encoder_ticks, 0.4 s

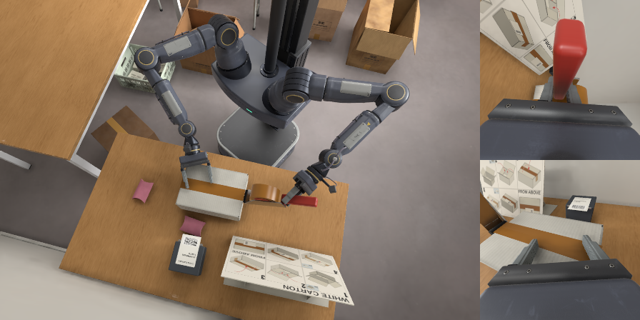R joints 18 83 50 94 6 -18 90, 577 138 118, 53 76 -37, 82 -57 0, 90. L joints 120 64 87 123 -162 0 -41, 420 456 207, 96 -8 -27, 22 -39 89, 22. Torso joints 504. Base. Camera 688 475 1226, -25 -24 -94, -67 74 -1
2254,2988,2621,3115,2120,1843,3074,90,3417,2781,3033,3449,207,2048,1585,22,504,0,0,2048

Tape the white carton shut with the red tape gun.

2253,2993,2617,3113,2118,1842,3072,90,3402,2840,3002,3438,188,2045,1558,0,504,0,0,2048
